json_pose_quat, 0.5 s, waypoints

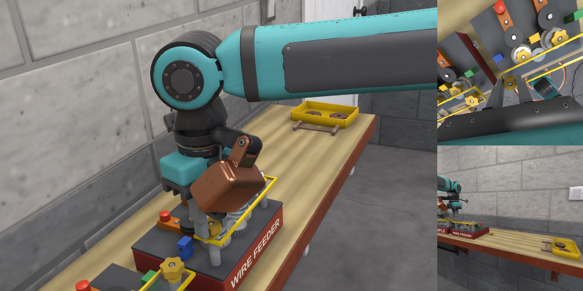R 425 92 1005, 0 0 -100, -34 -94 0, 26. Camera 177 509 1350, 43 -80 -42, -90 -43 -9
{"arm": {"position": [0.425, 0.092, 1.005], "rotation": [0.000, -0.985, 0.170, -0.001], "gripper": 0.026}}

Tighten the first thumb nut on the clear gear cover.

{"arm": {"rotation": [-0.001, -0.722, 0.692, -0.001], "gripper": 0.001}}
